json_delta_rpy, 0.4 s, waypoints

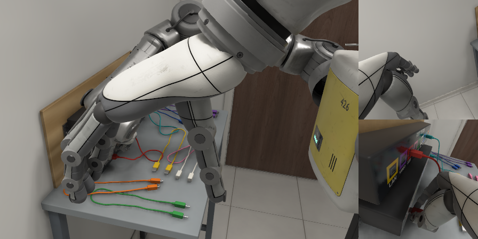R 676 -132 52, 37 -9 -92, -19 -98 2, 1, tips 17 38 133, 17 64 135, 7 49 68, -11 47 60. L 463 404 396, 0 0 -100, -100 0 0, 104, tips 9 10 133, 25 -112 135, 6 -113 135, -11 -113 131. Base. Camera 423 642 585, 6 -89 -46, -100 -9 4

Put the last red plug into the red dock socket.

{"right": {"position": {"x": 2.8, "y": -0.3, "z": -1.5}, "rotation": {"roll": -1.5, "pitch": 0.0, "yaw": -0.1}, "grip": 0.00, "thumb": {"thumb_x": 4.0, "thumb_y": 37.0, "thumb_z": -19.0}, "index": {"index_x": 7.6, "index_y": -39.0, "index_z": -23.0}, "middle": {"middle_x": 0.0, "middle_y": 0.0, "middle_z": 0.1}, "ring": {"ring_x": 0.0, "ring_y": -0.4, "ring_z": 0.0}}, "left": {"position": {"x": 0.1, "y": -0.6, "z": 0.2}, "rotation": {"roll": 0.1, "pitch": -0.1, "yaw": 0.0}}, "base": {"forward": 0.4, "left": -0.1, "turn_left": 0.0}}
